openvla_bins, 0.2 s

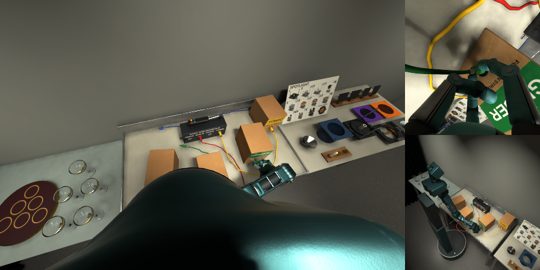R 336 177 835, -13 -23 97, -13 -96 -24, 28, tips 0 30 106, 17 10 153, -15 9 151. Base. Camera 1708, 0 -51 -86

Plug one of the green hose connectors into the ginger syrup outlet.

128 127 128 128 128 128 73 128 128 128 130 129 127 126 130 127 128 128 128
